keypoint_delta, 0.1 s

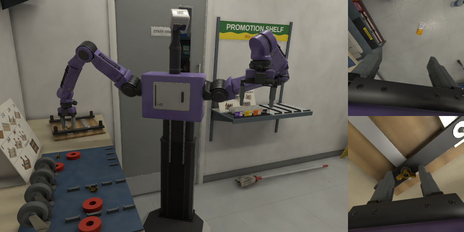R -647 486 1431, 0 100 0, 100 0 0, 52. L 307 193 873, 0 100 0, 98 0 -21, 94. Base. Camera 550, 0 27 96, 100 -2 0

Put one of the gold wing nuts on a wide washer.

R500497500500500506500500494 L500500500500500500500500500 B500500500
